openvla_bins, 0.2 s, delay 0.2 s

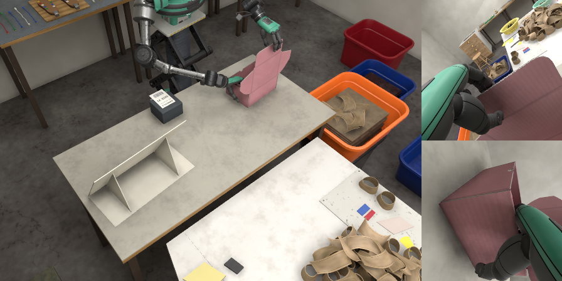R 156 -232 1909, 56 68 47, 54 -73 41, 64, tips 15 7 124, 21 86 126, 4 86 126, -12 87 122, -27 89 109. L 280 -425 1739, 23 80 55, -65 -30 70, 28, tips 15 -26 124, 24 -68 125, 6 -68 125, -10 -40 66, -22 -39 60. Base. Camera 1341, 1 -65 -76

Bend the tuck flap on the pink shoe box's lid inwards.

128 128 130 128 128 128 170 128 128 128 128 128 128 128 128 128 128 128 128 128 128 128 128 128 128 128 128 128 41 128 127 128 128 130 128 128 130 128 128 128 128 128 128 128 128 128 128
